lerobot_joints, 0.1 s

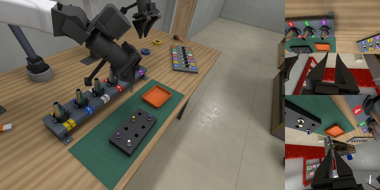R joints 41 31 70 33 81 -8, 462 80 143, 43 59 -68, -80 60 0, 10. L joints -5 -3 87 74 82 -23, 357 320 206, 37 -11 -92, 33 94 2, 26. Camera 686 -269 472, -32 65 -69, 85 52 9
{"right_j1.pos": 41.2, "right_j2.pos": 30.6, "right_j3.pos": 70.2, "right_j4.pos": 32.6, "right_j5.pos": 80.9, "right_j6.pos": -8.2, "right_grip.pos": 13, "left_j1.pos": -5.1, "left_j2.pos": -2.6, "left_j3.pos": 87.2, "left_j4.pos": 74.2, "left_j5.pos": 81.9, "left_j6.pos": -23.0, "left_grip.pos": 35}

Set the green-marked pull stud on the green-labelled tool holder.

{"right_j1.pos": 47.8, "right_j2.pos": 31.9, "right_j3.pos": 63.1, "right_j4.pos": 38.1, "right_j5.pos": 85.3, "right_j6.pos": -3.7, "right_grip.pos": 0, "left_j1.pos": -5.1, "left_j2.pos": -2.6, "left_j3.pos": 87.2, "left_j4.pos": 74.2, "left_j5.pos": 81.9, "left_j6.pos": -23.0, "left_grip.pos": 35}
